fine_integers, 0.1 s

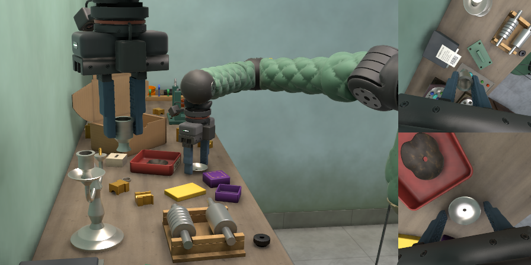R 458 -494 15, 0 0 -100, -86 -50 0, 73. L 838 -44 274, 0 0 -100, -100 4 0, 26. Base. Camera 1060 518 436, -50 -82 -27, -86 51 2
45837,-49360,1470,27235,-15656,44,7317,83779,-4389,27448,21724,-22633,-19,2586,0,0,0

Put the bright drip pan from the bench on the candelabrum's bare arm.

45848,-49369,1516,27235,-15658,25,5618,83765,-4383,27472,21726,-22635,-24,2198,0,1,-4
